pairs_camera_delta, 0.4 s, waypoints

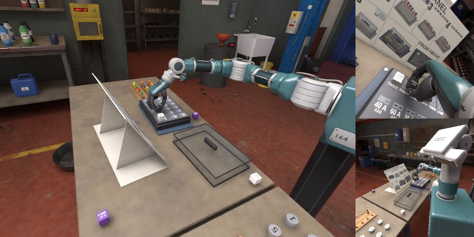R -101 -56 949, -5 85 52, -89 20 -41, 23, tips 15 25 124, 23 62 125, 6 64 125, -10 43 56, -22 42 51. Base. Camera 545, 5 -85 -53

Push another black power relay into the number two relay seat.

position x=-2 y=+9 z=+2 rotation rx=-1.2 ry=+2.3 rz=+1.1 grip=-15 thumb thumb_x=+3 thumb_y=+15 thumb_z=-4 index index_x=-2 index_y=-11 index_z=-4 middle middle_x=+0 middle_y=-6 middle_z=-2 ring ring_x=+0 ring_y=+0 ring_z=+0 little little_x=+1 little_y=+0 little_z=+1 | base forward=+0 left=+0 turn_left=+0.0
